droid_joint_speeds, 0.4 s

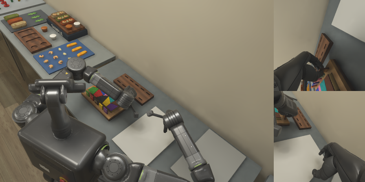R joints 120 84 -104 133 76 -68 43, 392 -298 112, 0 1 -100, 98 18 0, 34, tips 15 13 124, 15 81 126, 6 43 74, -10 40 66, -22 39 60. L joints 101 4 -102 100 48 -104 65, 487 1 62, 20 60 -78, -96 29 -3, 2, tips 15 -38 124, 24 -54 126, 6 -56 125, -10 -42 56, -22 -42 51. Torso joints 253. Base. Camera -225 -393 986, 63 28 -73, 47 -88 6

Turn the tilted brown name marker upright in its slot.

[0.00, 0.00, 0.00, 0.00, 0.00, 0.00, 0.00, 0.64, 0.000, 0.000, 0.000, 0.000, 0.000, 0.000, 0.000, 0.000, 0.000, 0.000, 0.000, 0.000, 0.000, 0.000, 0.000, 0.00, 0.00, 0.00, 0.00, 0.00, 0.00, 0.00, 1.00, -0.002, 0.005, 0.001, 0.002, -0.004, 0.002, 0.000, 0.000, 0.000, 0.001, -0.004, -0.001, 0.000, 0.000, 0.000, 0.000, 0.000, 0.000, 0.000]
